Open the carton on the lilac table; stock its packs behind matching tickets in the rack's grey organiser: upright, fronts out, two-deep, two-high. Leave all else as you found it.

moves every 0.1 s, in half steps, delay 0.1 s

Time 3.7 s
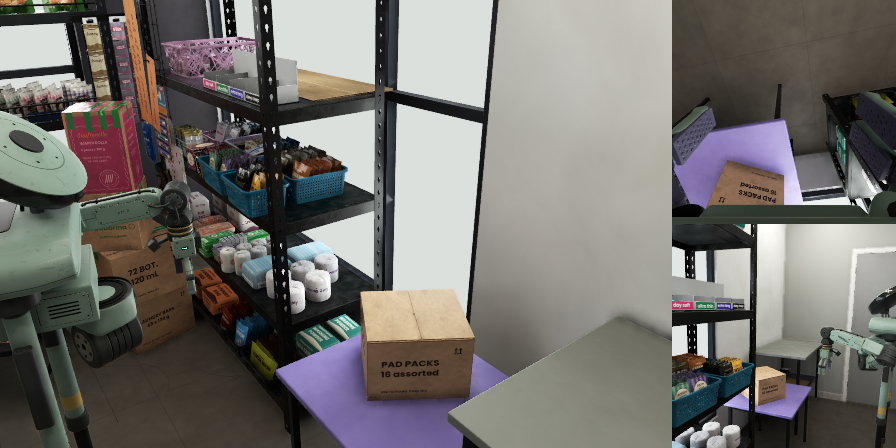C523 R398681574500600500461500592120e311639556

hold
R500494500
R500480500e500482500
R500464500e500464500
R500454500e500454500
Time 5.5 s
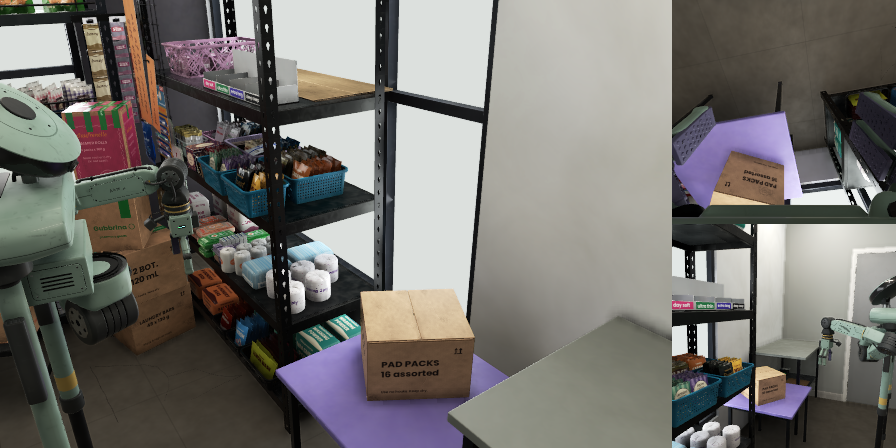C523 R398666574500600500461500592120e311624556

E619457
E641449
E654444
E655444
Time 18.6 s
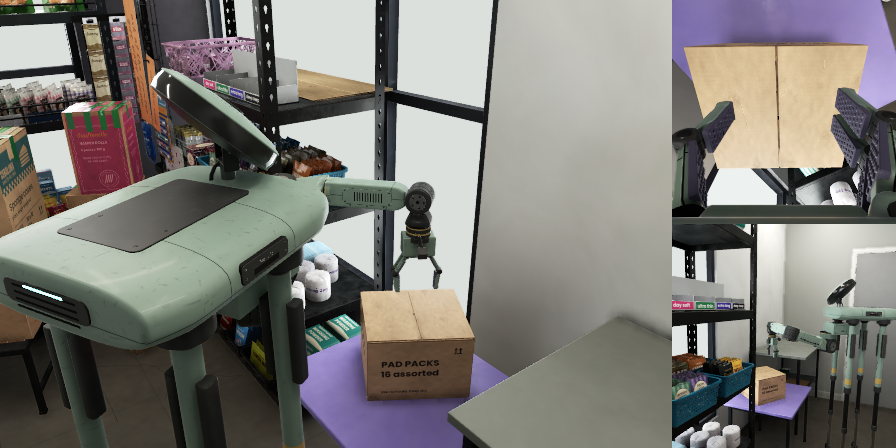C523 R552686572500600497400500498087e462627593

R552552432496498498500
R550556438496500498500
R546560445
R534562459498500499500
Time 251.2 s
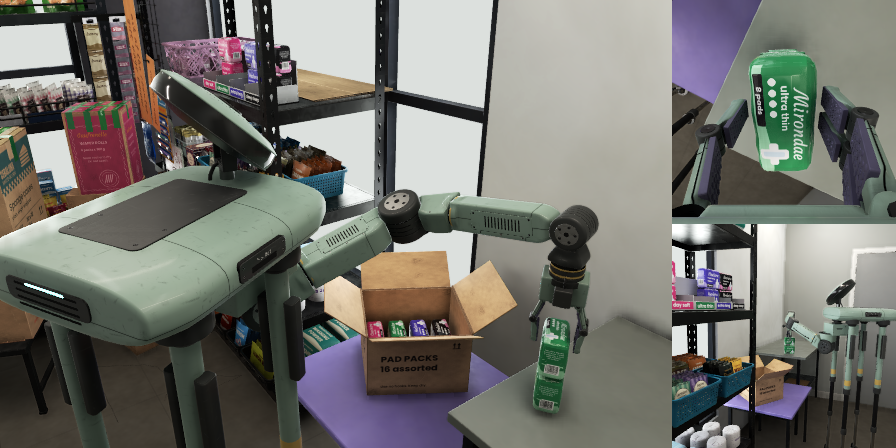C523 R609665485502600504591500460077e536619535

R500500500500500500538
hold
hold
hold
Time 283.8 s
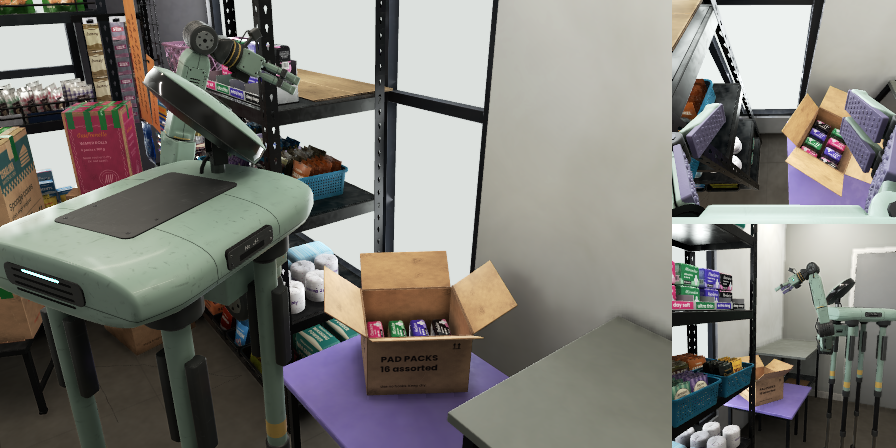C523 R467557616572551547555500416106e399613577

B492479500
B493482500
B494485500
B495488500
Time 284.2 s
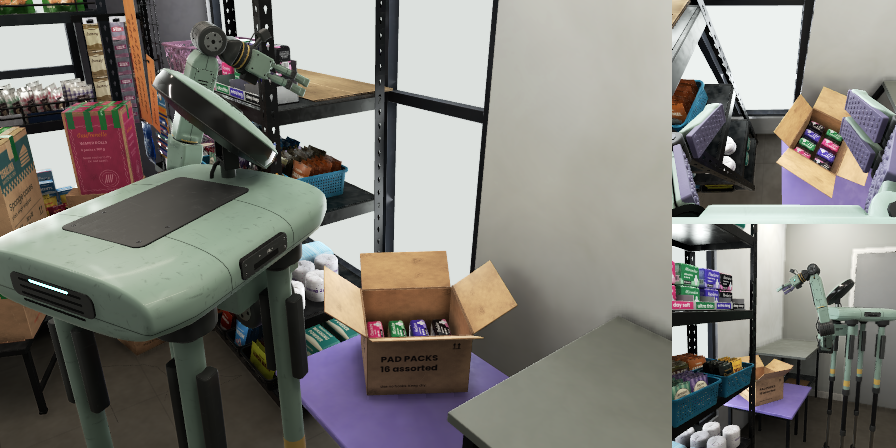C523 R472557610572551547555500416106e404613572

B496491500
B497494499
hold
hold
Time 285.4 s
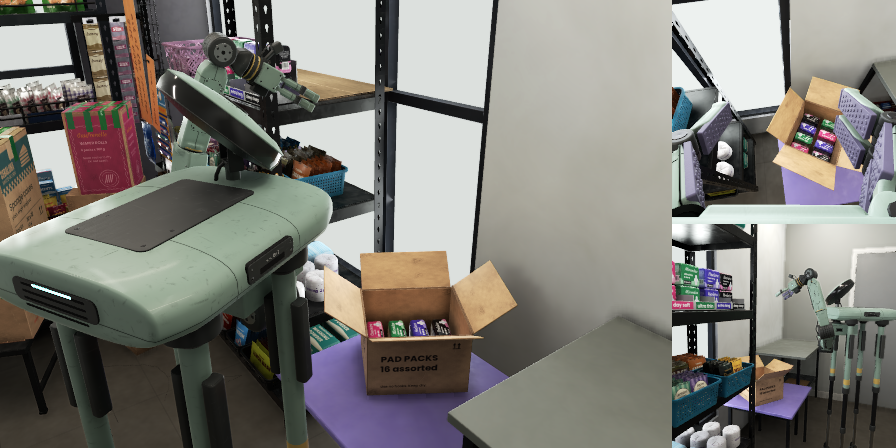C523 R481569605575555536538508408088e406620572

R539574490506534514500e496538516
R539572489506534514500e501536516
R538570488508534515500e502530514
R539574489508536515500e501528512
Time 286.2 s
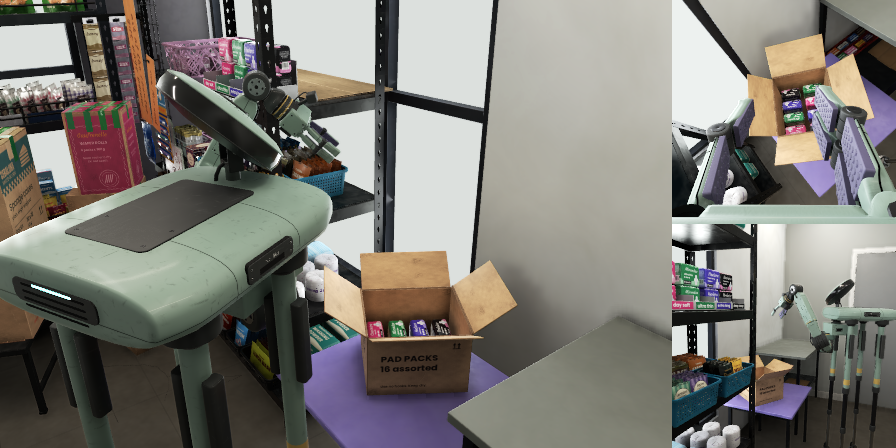C523 R497600600572569504485521403057e409635581

R538574488506534514500e509512509
R537570489506534514500
R539572490508534515500e522514518
R539574490508534515500e516506513
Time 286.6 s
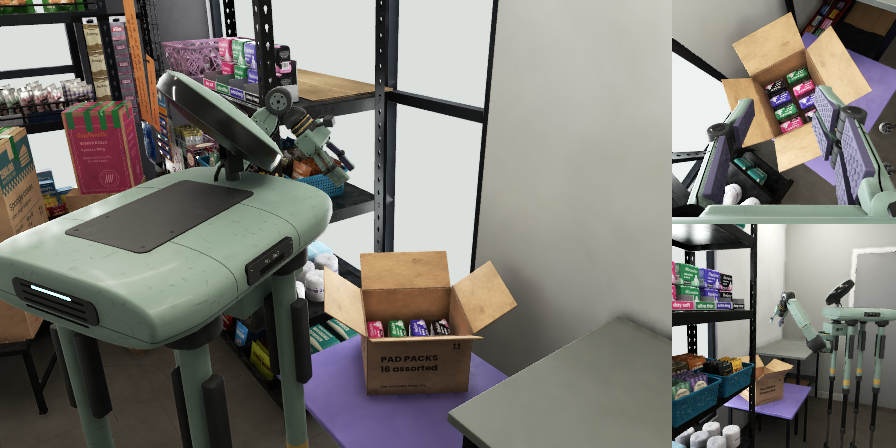C523 R505614598565576492462523410057e411638583

R535572489508534515500e521510515
R538574488508536515500e529510519
R539574490506534514500e523496512
R537570489506534514500e527496514
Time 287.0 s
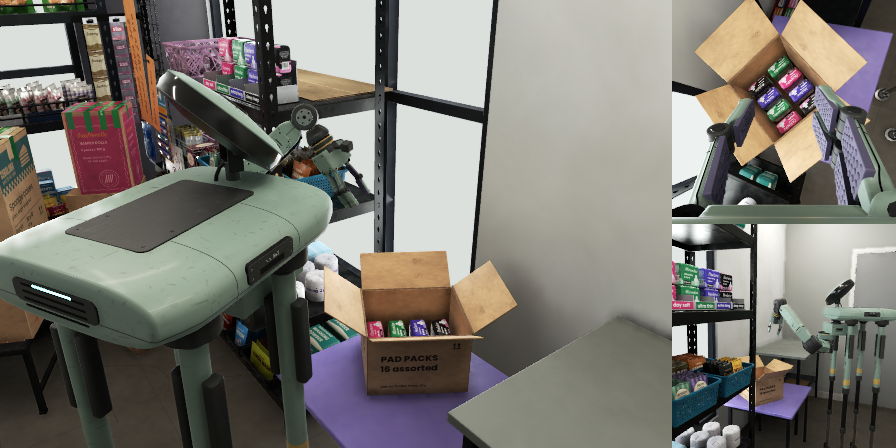C523 R513630596552583481438522425057e416640586

R535570489509534513500
R537572489509534513500e540512523
R539574490508534515500e535494515
R537572489508534515500e540486514
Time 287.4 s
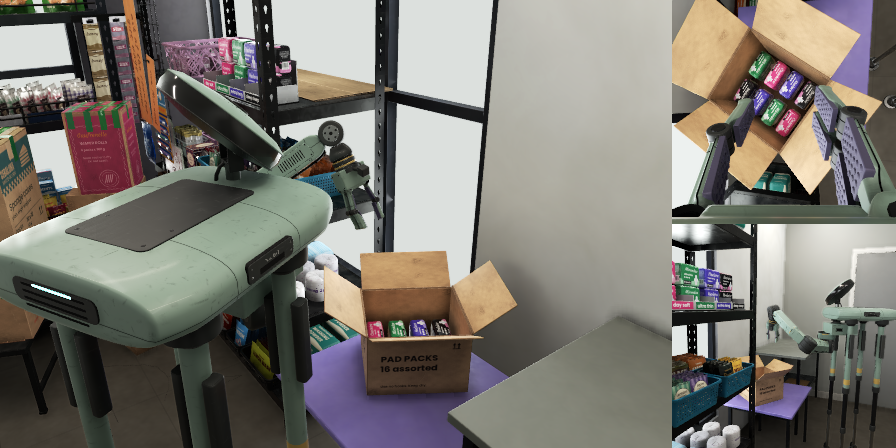C523 R521646594537589475419518445057e423641590

R536574491508534515500e546498516
R538572492509534513500e546490515
R539572490509534513500e546484512
R539572490508534515500
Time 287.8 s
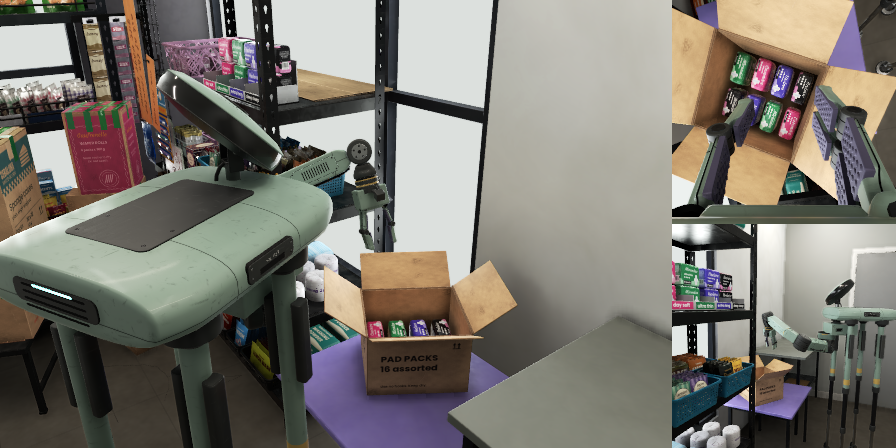C523 R530664591518594473405510471057e435638594

R539576490506532514500
R539588490507528513500
R538598488506524510500
R534604486505518507500
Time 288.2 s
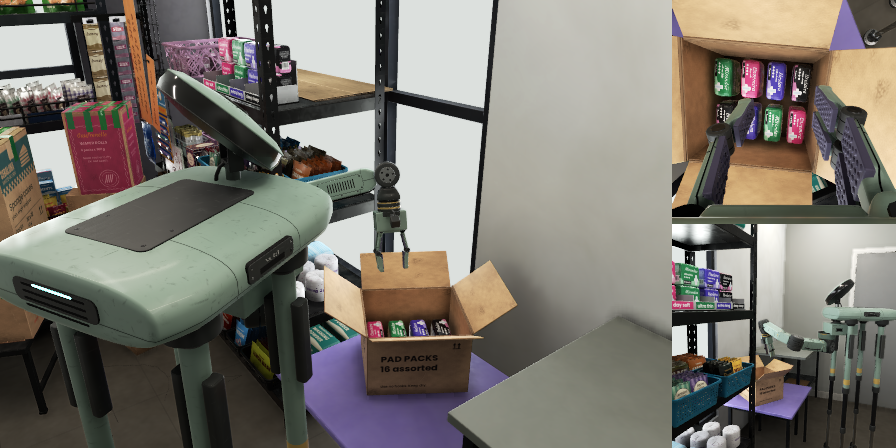C523 R537679589504597474400502491057e445641597

R530608489
R526610489
R521608490501500498500
R514608494
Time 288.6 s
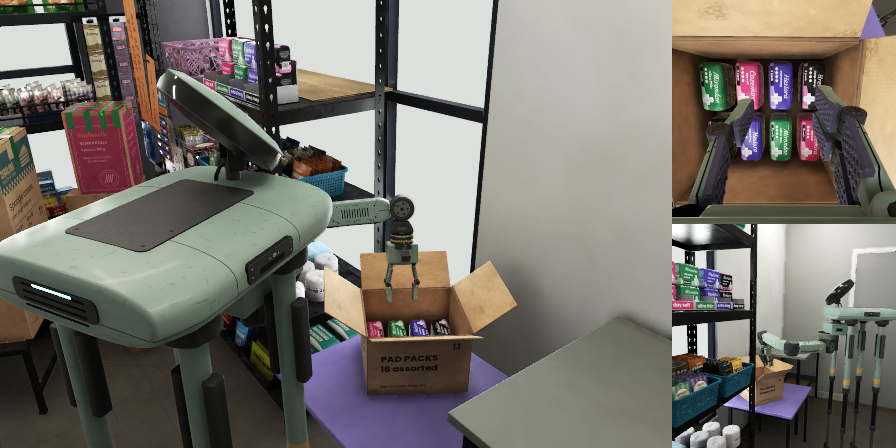C523 R543703587500597475400500497057e453651599

R505610498
R503610499
R500606500
R500586500
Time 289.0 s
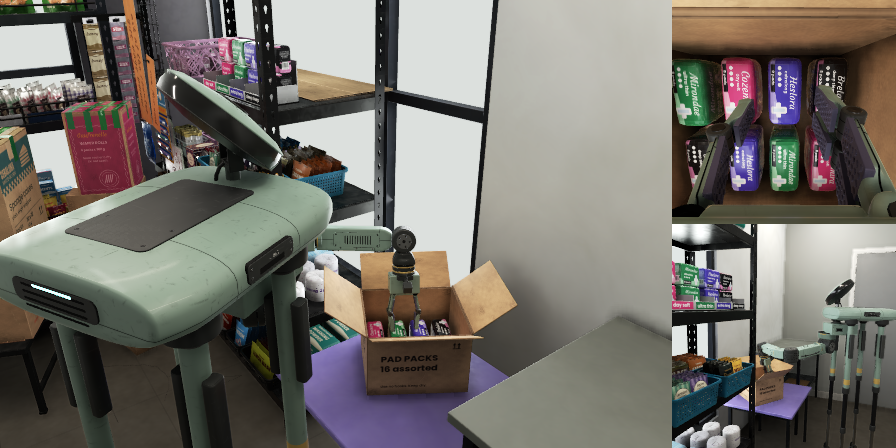C523 R545726586501597475400500497057e454662599

R500562500
R500530500
hold
hold
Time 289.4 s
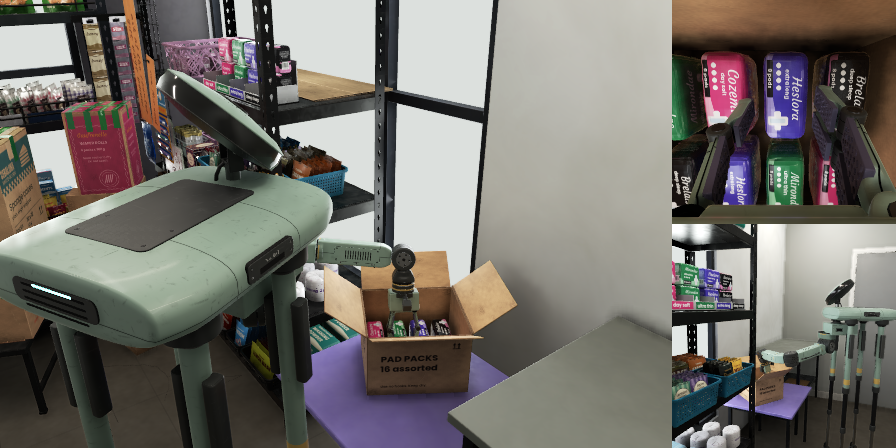C523 R545737586501597476400500497057e454669598

R500500500
R500504500
R498518499
R498534499500498500500
R500538500
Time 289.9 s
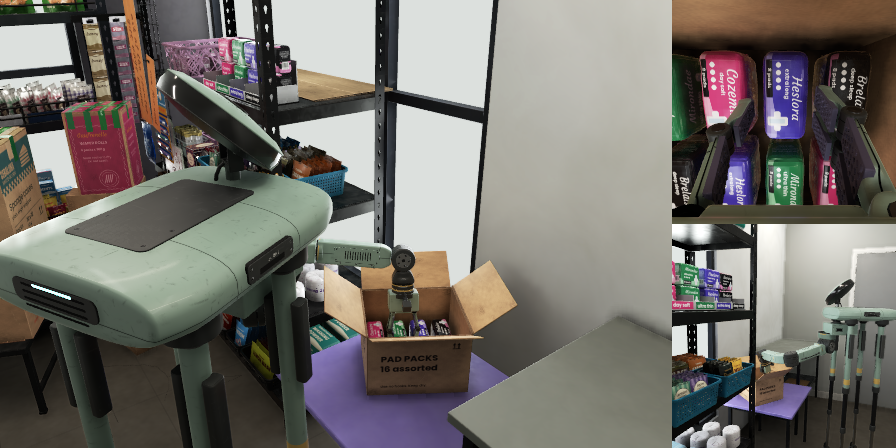C523 R544739586501597476400500497057e454670598

R500536500
R500532500
R501532498
R501532498
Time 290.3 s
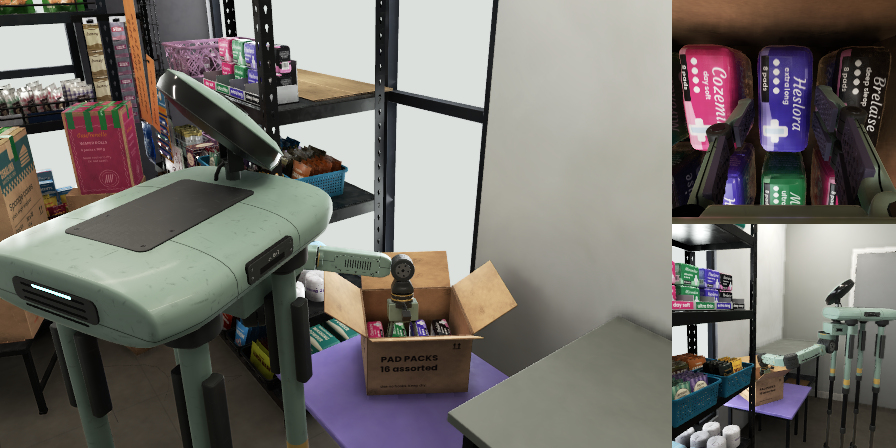C523 R544748586501597476400500496057e455674597

R500530500
R499518502
R500506500
hold
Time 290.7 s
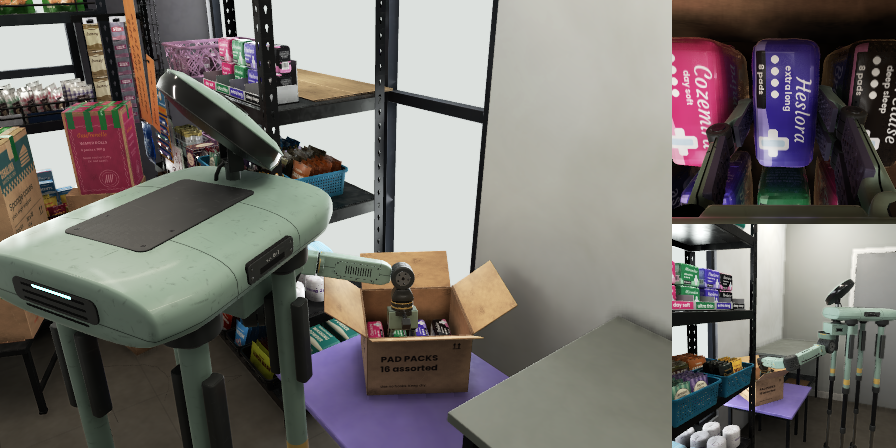C523 R544753586501597476400500496057e455676597

hold
R500500500500500500487
hold
hold
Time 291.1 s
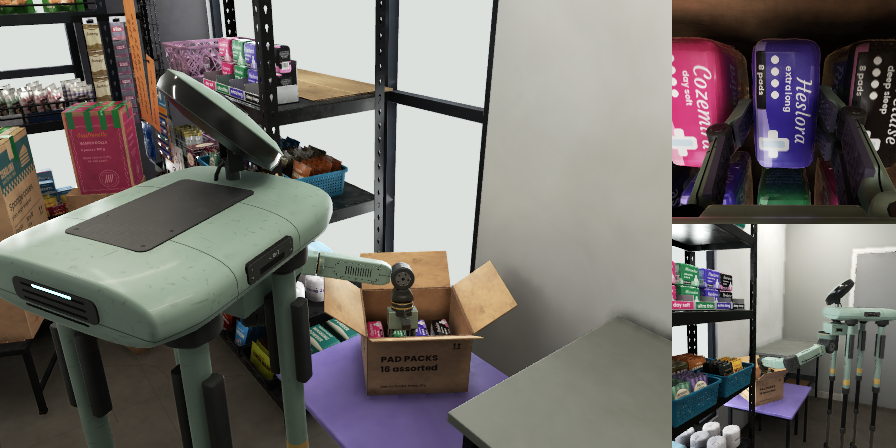C523 R544753586501597476400500496053e455676597

hold
hold
hold
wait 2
R500486500
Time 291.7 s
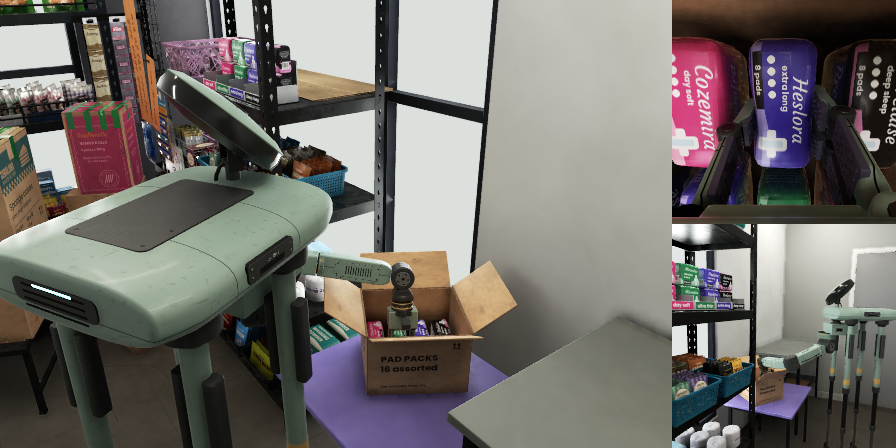C523 R544752586501597476400500496045e455676597

R500462500
R499436502
R499416502
R501404503
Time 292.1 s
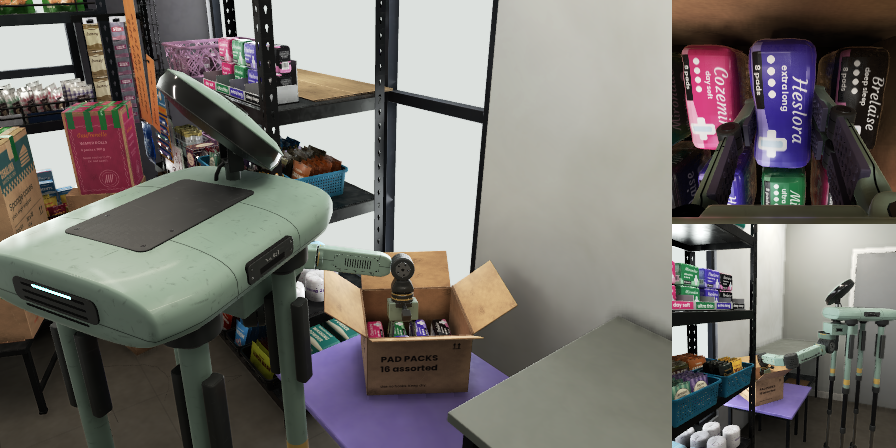C523 R544743586501597476400500496045e454673597

R500396504
R500388504
R500390504
R500390504
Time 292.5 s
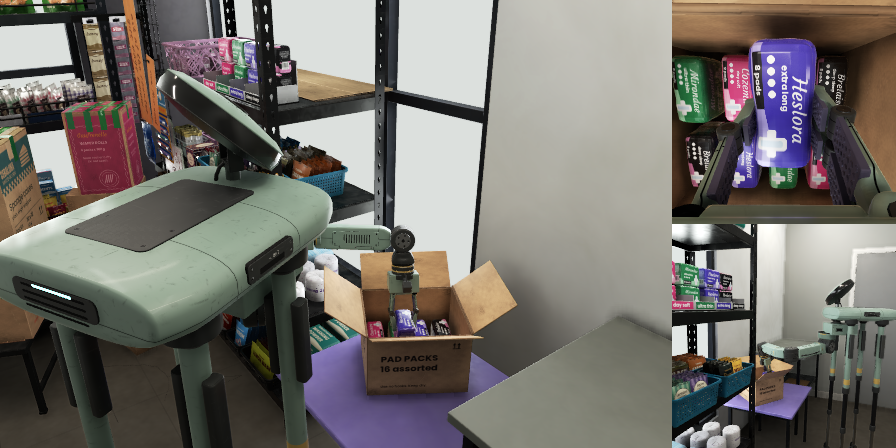C523 R544720587501597476400500496045e453661599

R500390504
R500388504
R500390504
R508406493499492502500
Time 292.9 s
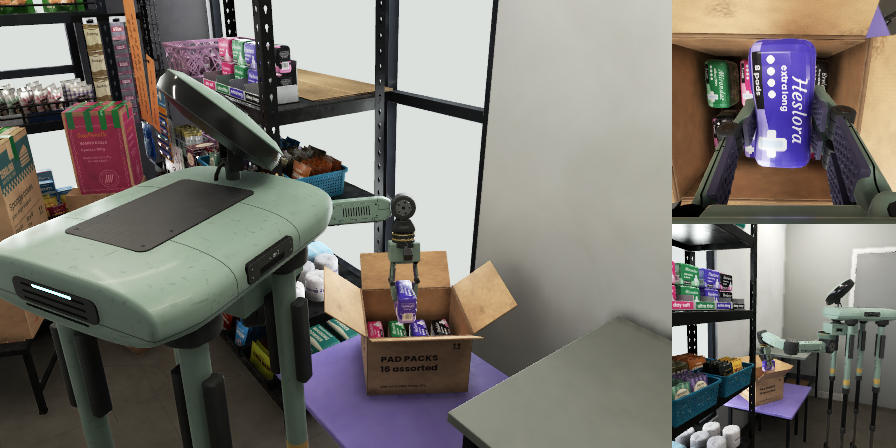C523 R544696588501597476400500496045e454649599

R520430474499478502500
R527460455500468500500
R530482450500464500500
R531494448500462500500
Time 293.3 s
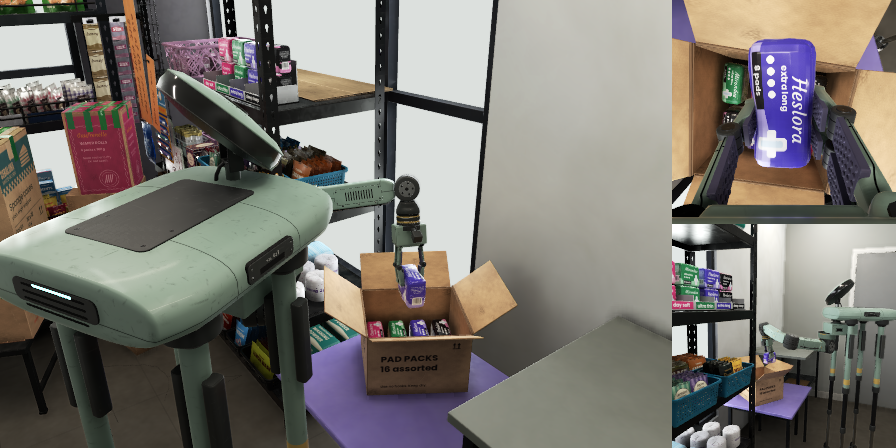C523 R549683580506597477403500475045e457639598

R533498449498464499500
R533498447498464499500
R532496447500462500500
R530496450500462500500
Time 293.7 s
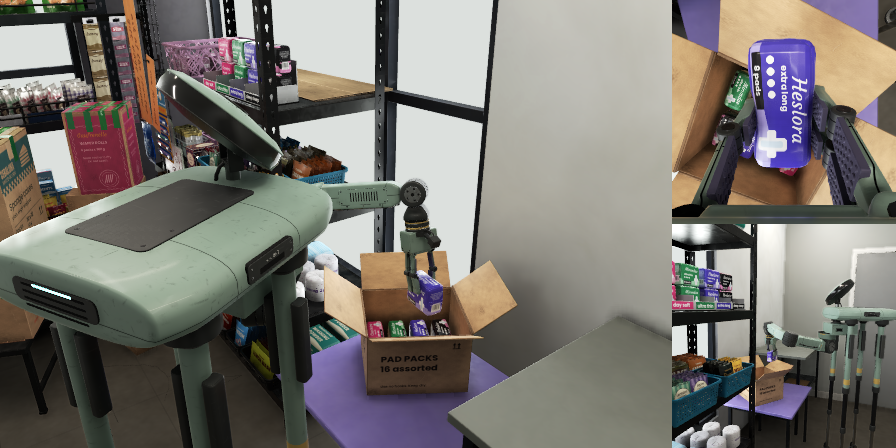C523 R555683570511597479412500453045e460636597

R531496448499462497500
R531498448499462497500
R531496448500462500500
R531496448500464500500
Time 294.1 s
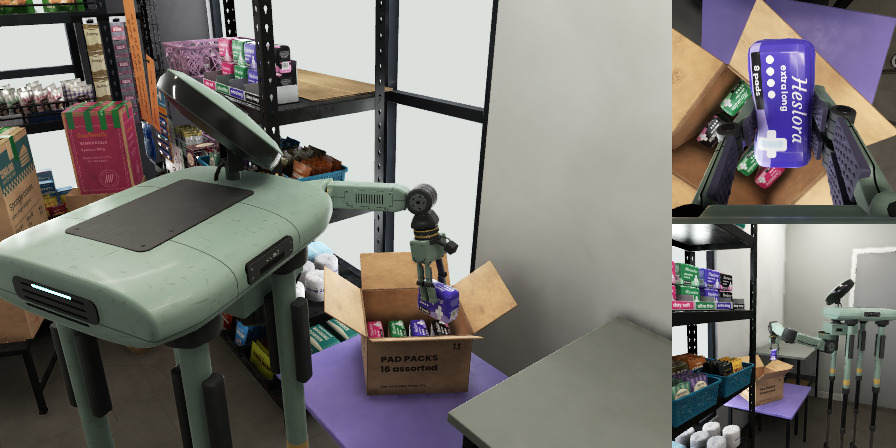C523 R562682559517597483428500430045e464631596

R533496449498462499500
R531496448498462499500e539476486
R531496448500462500500e545494491
R531496448500462500500e551504492
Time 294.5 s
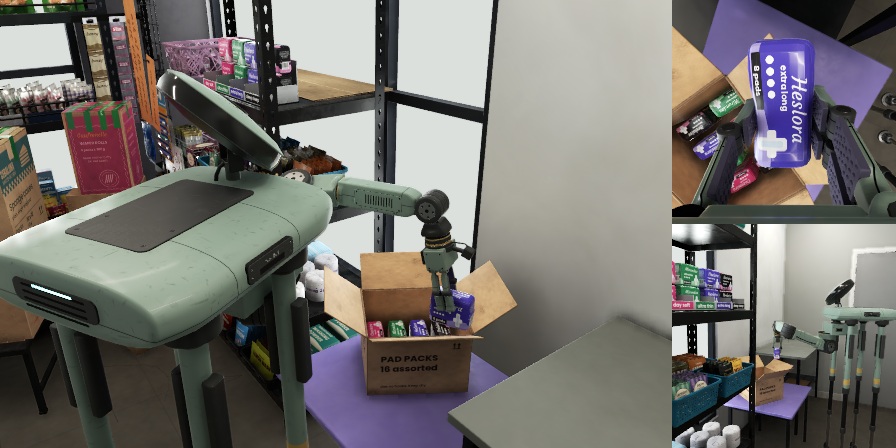C523 R569681548521597488450500413045e472624593

R531496448498462499500e556512492
R531496448500464500500e556506488
R530496450500464500500e556496482
R533496449501462498500e562504480
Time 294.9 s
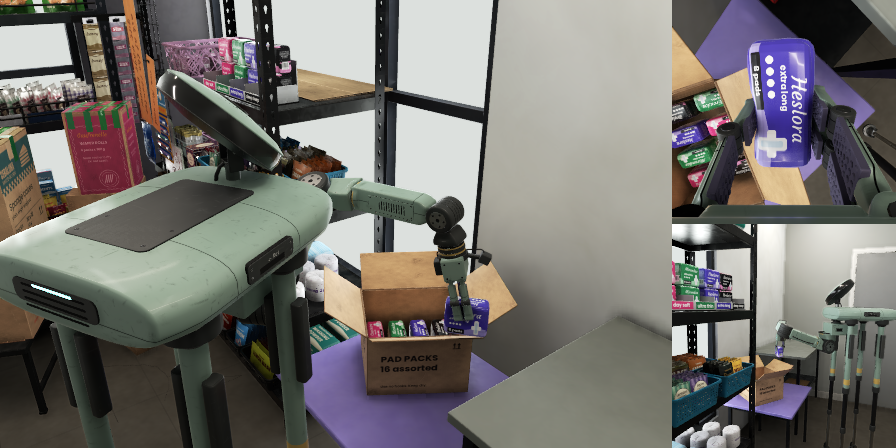C523 R575681537523597494476500403045e484625591

R531496448501462498500e562500475
R530498450500462500500e561500473
R531496448498462499500e568506467
R532496447498462499500e563498465
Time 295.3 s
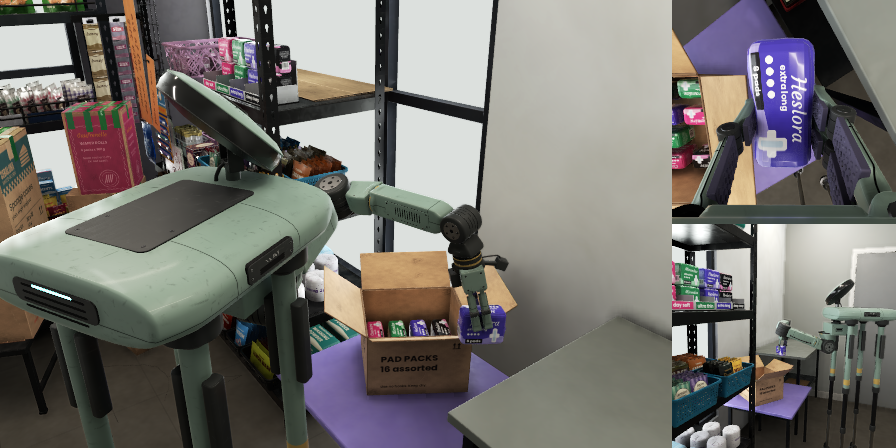C523 R582680526524597501504500400045e497625585

R531496448500462500500e559486458
R531496448501462498500e561494455
R530496450501464498500e562512457
R530498450500464500500e559508454
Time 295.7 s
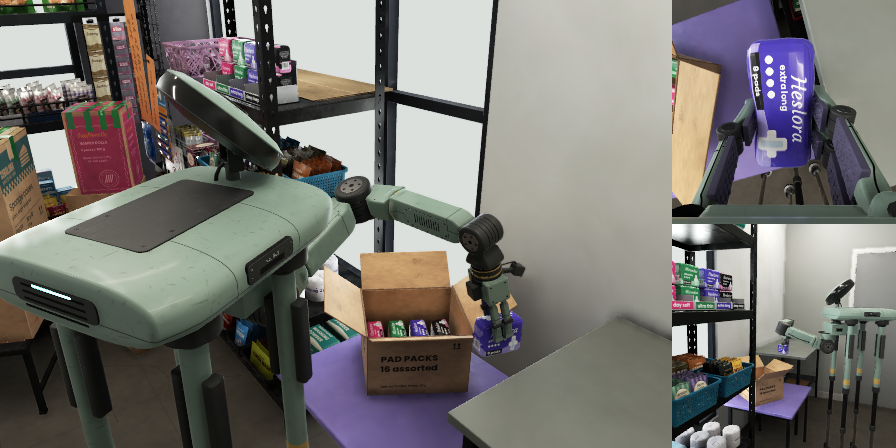C523 R590679514523597509535500406045e515626575

R530498450500464500500
R529498447500462500500
R529498447498462499500
R531500448498462499500
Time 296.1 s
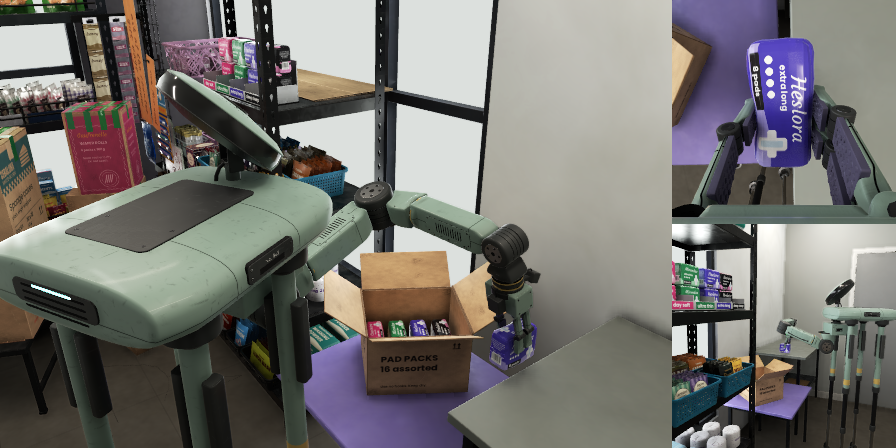C523 R595679504520597514557500418045e523624566

R530500450501462498500
R529498447501464498500
R529498447500464500500
R531500448500462500500
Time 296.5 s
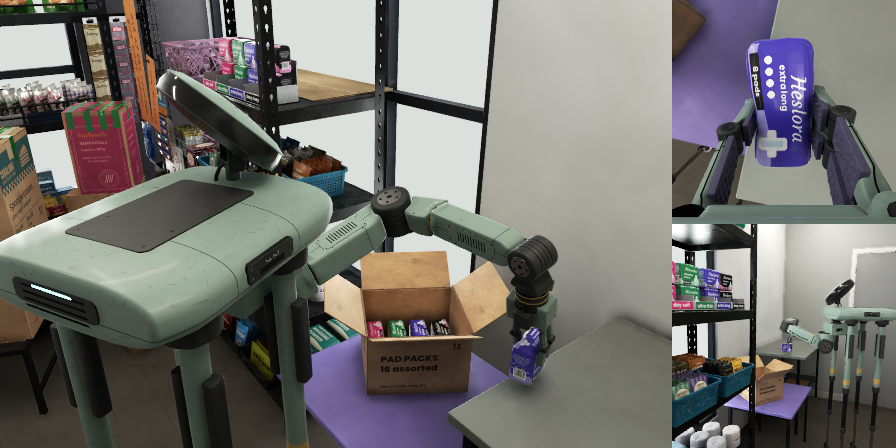C523 R602679493515597519577500436045e533623552

R531500448501464498500
R524510456501470498500
R514530471498480499500
R508538488498490499500
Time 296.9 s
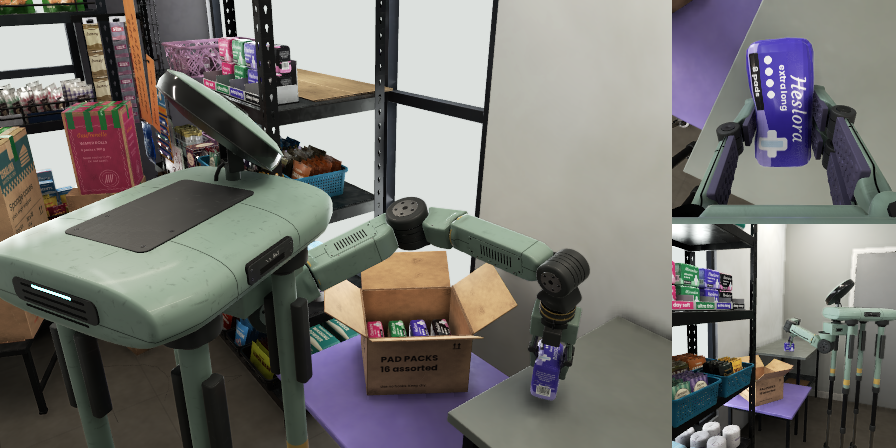C523 R608682482510597522591500458045e541625536

R504534497
R501524498
hold
hold
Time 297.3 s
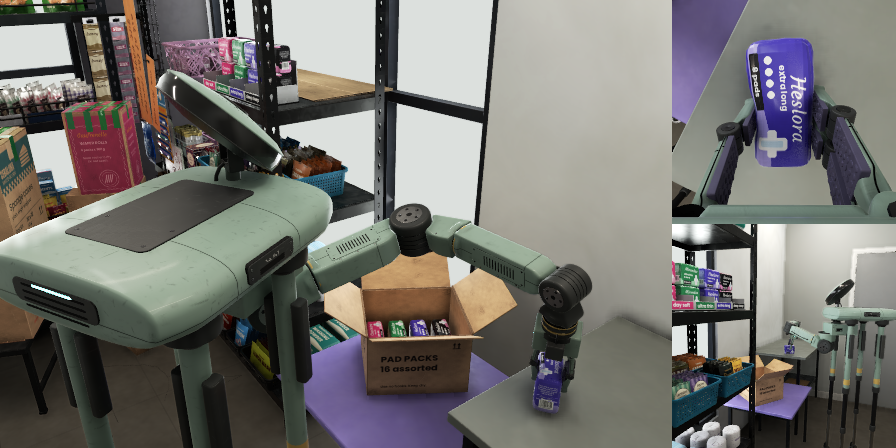C523 R608687482510597522591500460045e542627536

hold
hold
R500500500500500500511
hold
hold
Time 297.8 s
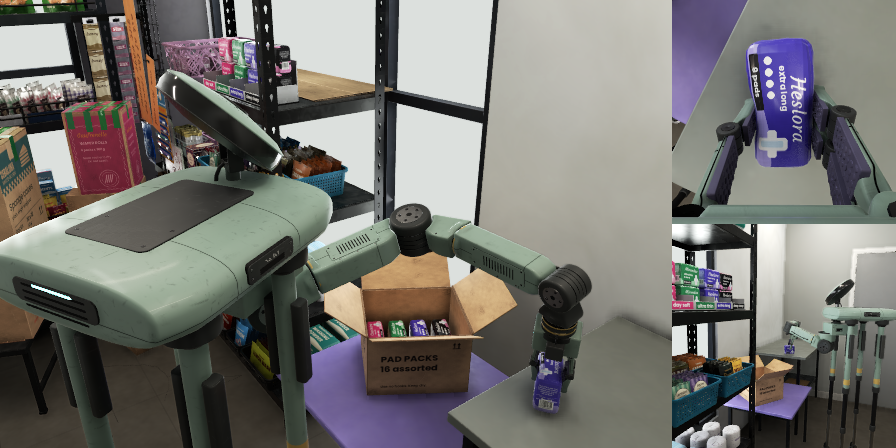C523 R608687482510597522591500460048e542628536

hold
hold
hold
hold
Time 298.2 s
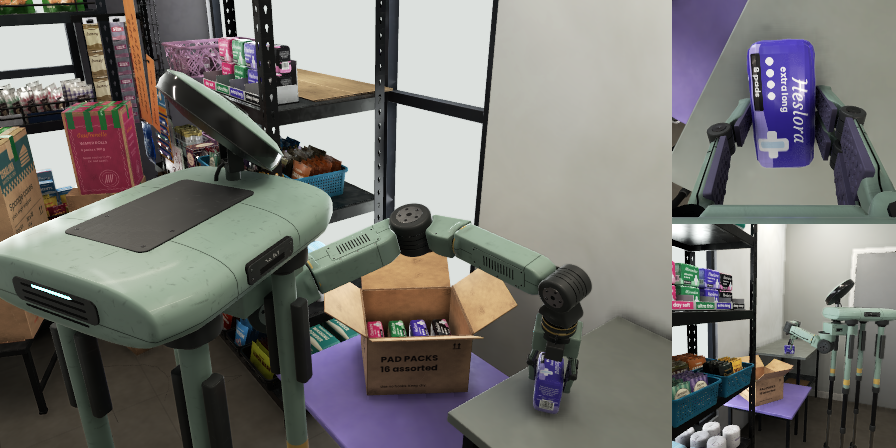C523 R608687482510597522591500460056e542628536

hold
R500484500
R500454500
R497434510500506500500
